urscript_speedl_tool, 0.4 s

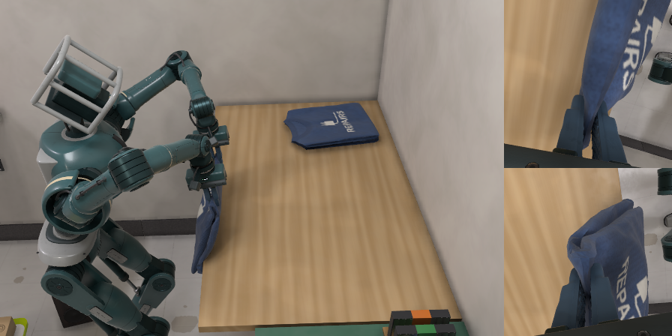R -150 1067 1265, 16 99 0, -99 16 -1, 7. L -149 1064 1466, 15 99 1, -99 15 -2, 9. Base. Camera 2079, -2 60 80, 100 3 0

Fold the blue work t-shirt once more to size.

speedl(in_tool([-0.002, -0.099, 0.123, -0.09, 0.00, 0.00]), a=5) # right
rq_move(240) # right
speedl(in_tool([0.002, -0.099, 0.122, -0.08, 0.00, 0.00]), a=5) # left
rq_move(237) # left
set_base([0.000, 0.000, 0.000])
